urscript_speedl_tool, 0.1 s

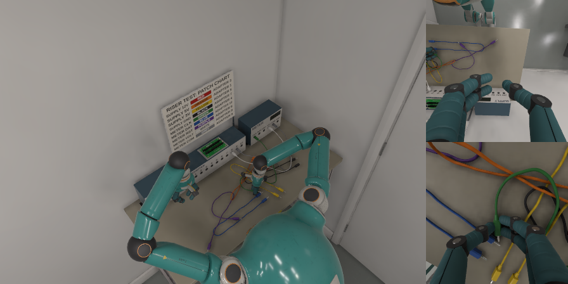R 109 1438 965, -9 100 2, 18 -1 98, 6, tips 0 -11 145, 12 11 147, -12 12 146. L -187 1084 708, -4 100 4, -79 -1 -62, 16, tips 0 18 146, 12 -16 146, -12 -16 146. Base. Camera 2305, -6 74 68, 100 8 0

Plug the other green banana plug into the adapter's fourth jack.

speedl(in_tool([0.000, 0.000, 0.000, 0.00, 0.00, 0.00]), a=5) # right
rq_move(255) # right
set_thumb([0.000, -0.008, 0.011]) # right
set_index([0.000, 0.000, 0.000]) # right
set_middle([0.000, 0.000, 0.000]) # right
speedl(in_tool([0.000, 0.000, 0.000, 0.00, 0.00, 0.00]), a=5) # left
rq_move(222) # left
set_thumb([0.000, 0.000, 0.000]) # left
set_index([0.000, 0.000, 0.000]) # left
set_middle([0.000, 0.000, 0.000]) # left
set_base([0.000, 0.000, 0.00])
